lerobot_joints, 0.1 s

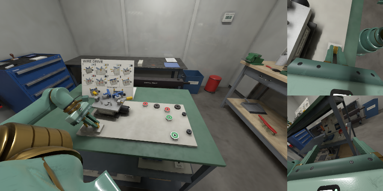R joints -16 31 -8 74 -54 74 -144, 304 -259 666, 60 79 -7, 76 -60 -26, 110. L joints -48 40 67 124 -112 107 -99, 241 454 908, 32 -47 -82, -83 -56 0, 12. Torso joints 275. Base. Head 40 36. Camera 159 56 1325, 62 52 -59, 64 -77 0
{"right_j1.pos": -16.2, "right_j2.pos": 31.3, "right_j3.pos": -8.0, "right_j4.pos": 74.0, "right_j5.pos": -53.9, "right_j6.pos": 73.8, "right_j7.pos": -143.8, "right_grip.pos": 100, "left_j1.pos": -48.1, "left_j2.pos": 40.5, "left_j3.pos": 67.0, "left_j4.pos": 124.5, "left_j5.pos": -112.2, "left_j6.pos": 106.7, "left_j7.pos": -99.0, "left_grip.pos": 11, "t1.pos": 274.6, "forward.pos": 0.0, "left.pos": 0.0, "turn_left.pos": 0.0, "pan.pos": 40.0, "tilt.pos": 36.0}

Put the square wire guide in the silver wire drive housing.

{"right_j1.pos": -16.2, "right_j2.pos": 31.3, "right_j3.pos": -8.0, "right_j4.pos": 73.9, "right_j5.pos": -53.9, "right_j6.pos": 73.8, "right_j7.pos": -143.8, "right_grip.pos": 100, "left_j1.pos": -48.4, "left_j2.pos": 42.1, "left_j3.pos": 70.1, "left_j4.pos": 124.8, "left_j5.pos": -110.9, "left_j6.pos": 108.7, "left_j7.pos": -97.9, "left_grip.pos": 0, "t1.pos": 274.6, "forward.pos": 0.1, "left.pos": -0.1, "turn_left.pos": 0.0, "pan.pos": 40.0, "tilt.pos": 36.1}
